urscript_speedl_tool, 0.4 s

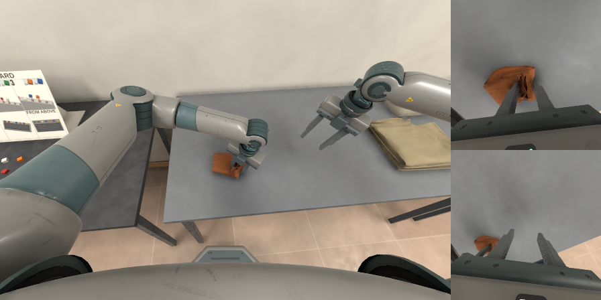R 313 494 393, -17 98 12, 79 21 -57, 64. L 50 652 367, -15 98 10, 83 18 -54, 39. Base. Head 0 54. Camera 1471, 0 82 58, 100 0 0

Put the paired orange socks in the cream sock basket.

speedl(in_tool([0.000, 0.000, 0.000, 0.00, 0.00, 0.00]), a=5) # right
rq_move(128) # right
speedl(in_tool([-0.001, -0.017, 0.002, 0.16, 0.00, 0.00]), a=5) # left
rq_move(198) # left
set_base([0.000, 0.000, 0.000])
set_head([0.00, 0.00])
